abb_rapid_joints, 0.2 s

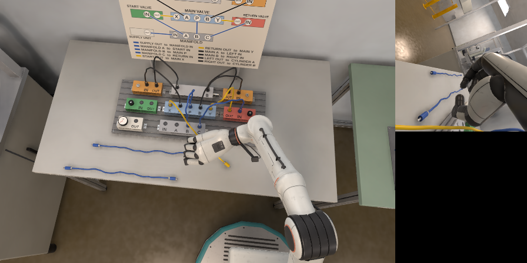R joints -15 27 101 -84 -91 47, 528 372 112, 18 59 -79, -66 66 35, 7, tips 24 46 155, 25 88 156, 9 62 105, -14 57 94, -30 55 84. Torso joints 469. Base. Camera 234 315 1230, 32 4 -95, 10 -99 0
MoveAbsJ [-15.0,27.2,101.0,-83.8,-90.7,46.7], vmax, fine, tool0;
g_MoveTo 7.0;
Set_thumb [24.2,46.4,154.6];
Set_index [25.1,87.7,156.4];
Set_middle [9.2,61.5,105.3];
Set_ring [-14.3,57.2,93.6];
Set_little [-30.2,55.5,84.5];
Set_torso [468.9];
Set_base [0.0,0.0,0.0];

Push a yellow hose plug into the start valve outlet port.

MoveAbsJ [-14.5,30.3,92.3,-96.0,-97.7,57.9], vmax, fine, tool0;
g_MoveTo 7.1;
Set_index [25.1,87.3,156.2];
Set_middle [9.1,61.9,104.9];
Set_ring [-14.4,57.0,93.6];
Set_little [-29.7,55.5,84.6];
